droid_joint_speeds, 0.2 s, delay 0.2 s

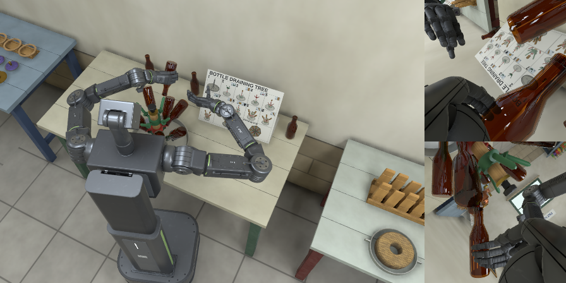R joints 11 76 -14 124 -35 24 11, 492 -202 374, 92 39 6, -37 91 -19, 79, tips 12 -7 104, 18 84 106, 4 85 106, -11 86 103, -23 83 88. L joints 74 27 -65 107 52 -54 -48, 573 -46 370, 87 -11 -48, 20 97 14, 43, tips 13 -9 105, 18 -64 105, 3 -65 105, -10 -66 102, -22 -64 92. Torso joints 708. Base. Camera -642 -438 1727, 54 8 -84, 13 -99 -1

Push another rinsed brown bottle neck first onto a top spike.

[0.00, 0.00, 0.00, 0.00, 0.00, 0.00, 0.00, 0.02, 0.000, 0.000, 0.000, 0.000, 0.000, 0.000, 0.000, 0.000, 0.000, 0.000, 0.000, 0.000, 0.000, 0.000, 0.000, -0.05, 0.04, -0.01, 0.07, -0.03, 0.02, 0.01, 0.65, 0.000, 0.000, 0.000, -0.003, -0.002, 0.005, 0.000, 0.000, 0.000, 0.000, 0.000, 0.000, -0.006, -0.002, 0.000, 0.000, 0.000, 0.000, 0.00]
